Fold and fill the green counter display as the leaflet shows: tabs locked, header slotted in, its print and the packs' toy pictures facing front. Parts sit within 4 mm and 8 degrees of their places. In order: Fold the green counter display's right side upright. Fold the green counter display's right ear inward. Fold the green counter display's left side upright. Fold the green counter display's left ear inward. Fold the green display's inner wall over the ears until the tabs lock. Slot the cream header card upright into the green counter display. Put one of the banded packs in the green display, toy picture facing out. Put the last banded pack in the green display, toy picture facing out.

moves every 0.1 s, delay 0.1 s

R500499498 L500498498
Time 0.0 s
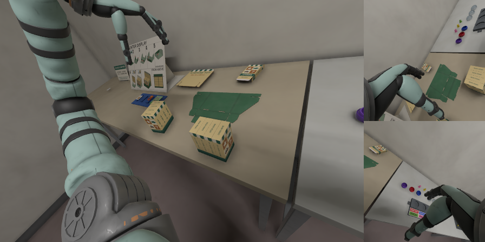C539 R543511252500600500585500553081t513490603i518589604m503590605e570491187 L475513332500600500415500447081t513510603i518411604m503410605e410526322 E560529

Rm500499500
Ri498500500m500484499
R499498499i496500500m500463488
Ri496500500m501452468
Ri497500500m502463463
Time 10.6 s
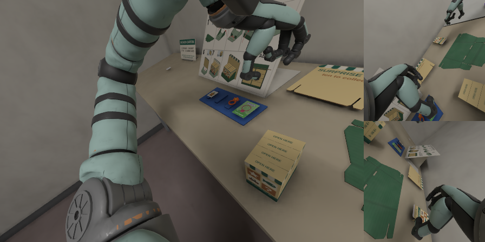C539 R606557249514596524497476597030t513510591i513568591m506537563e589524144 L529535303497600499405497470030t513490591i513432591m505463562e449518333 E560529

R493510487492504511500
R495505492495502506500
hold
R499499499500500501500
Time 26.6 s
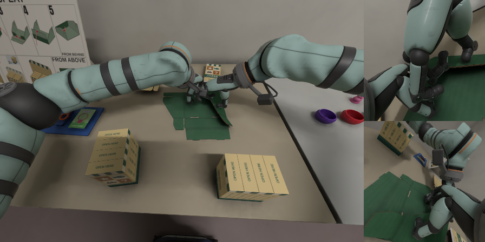C553 R521575321485599504405485528030t512510591i513568591m506537563e606532268 L512581337506600504452506412030t513490591i513431591m505463562e428544290 E503529

R499502500
R502497500500501503500
R506492500501501505500
R512488500501500505500
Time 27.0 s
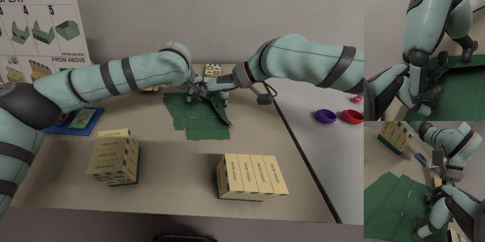C553 R521575321484599505405483528030t513510591i513568591m506537563e606531268 L512581337506600504452506412030t513490591i513431591m505463562e428544290 E503529

R517488499501500503500t501501500
R519493499500500499500
R519499500499500496500
R513500501499500497500
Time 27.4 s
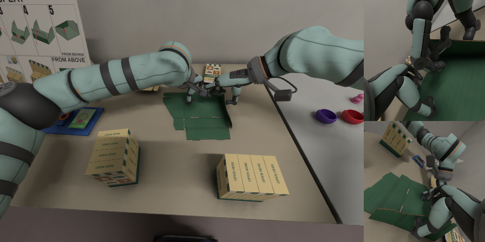C553 R528571321483598505406482528030t514510591i513568591m506537563e611531264 L512581337506600504452506412030t513490591i513431591m505463562e428544290 E503529

R505500500499500498500
Rt499500500
hold
hold
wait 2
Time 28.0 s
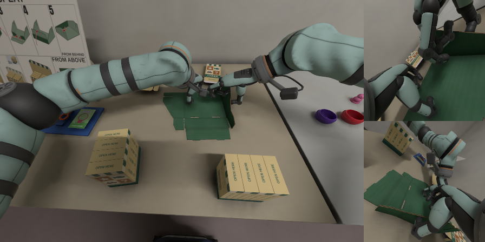C553 R531571321485599504405485528029t513510591i513568591m506537563e611531263 L512581337506600504452506412030t513490591i513431591m505463562e428544290 E503529

R500500501
hold
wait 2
R501502483500501499500
R503505468499502498500
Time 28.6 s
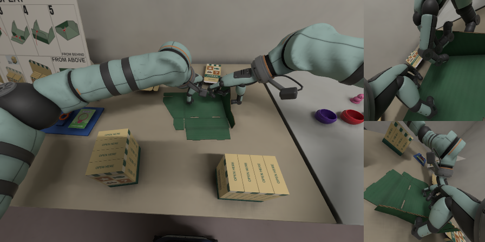C553 R531572321485599504405485528029t513510591i513568591m506537563e611531264 L512581337506600504452506412030t513490591i513431591m505463562e428544290 E503529

R504508470499504497500
R502511480499506497500e505493492
R497509489499510498500
R491504494499514499500
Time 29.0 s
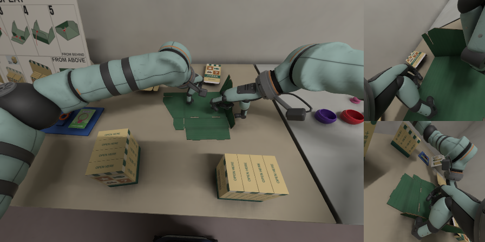C553 R532575310489599505407488534029t513511591i513568591m506537563e616528257 L512581337506600504452506412030t513490591i513431591m505463562e428544290 E503529

R487500499499516500500
R485498504499518500500 Lt505504500
R486498508500518500500t500499500
R487498512500518500500
